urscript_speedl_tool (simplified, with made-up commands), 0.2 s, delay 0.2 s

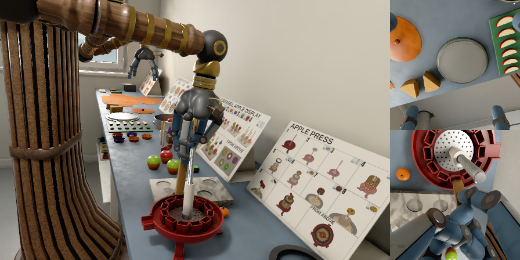R 10 269 681, -10 99 -7, -91 -6 41, 0, tips 0 34 121, 19 0 182, -1 19 181, 18 0 148. L -319 192 1822, 0 100 0, 72 0 -69, 195, tips 0 110 179, 110 0 179, 0 -110 179, -110 0 179. Base. Camera 479, 3 28 96, 100 -9 0

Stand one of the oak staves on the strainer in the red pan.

right: speedl(in_tool([0.004, 0.001, -0.001, 0.02, 0.01, 0.02]), a=5)
right: rq_move(255)
right: set_thumb([0.000, 0.000, 0.000])
right: set_index([0.000, 0.000, 0.000])
right: set_middle([0.000, 0.000, 0.000])
right: set_ring([0.000, 0.000, 0.000])
left: speedl(in_tool([0.000, 0.000, 0.000, 0.00, 0.00, 0.00]), a=5)
left: rq_move(0)
left: set_thumb([0.000, 0.000, 0.000])
left: set_index([0.000, 0.000, 0.000])
left: set_middle([0.000, 0.000, 0.000])
left: set_ring([0.000, 0.000, 0.000])
set_base([0.000, 0.000, 0.00])
